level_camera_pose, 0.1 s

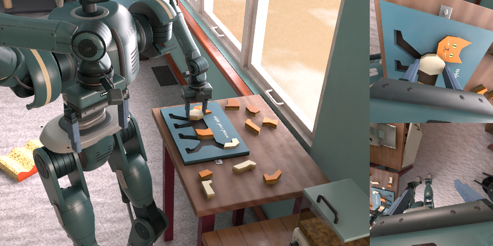R -159 575 797, 0 100 0, -69 0 -72, 110. L 70 1023 1569, 0 100 1, 96 0 28, 56. Base. Camera 1070, 2 56 83, 100 -3 0
R460644449500600500431500428110 L518756642500600501596500528056 B500500500

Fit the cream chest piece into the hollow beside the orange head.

L518757642500600501596500528051
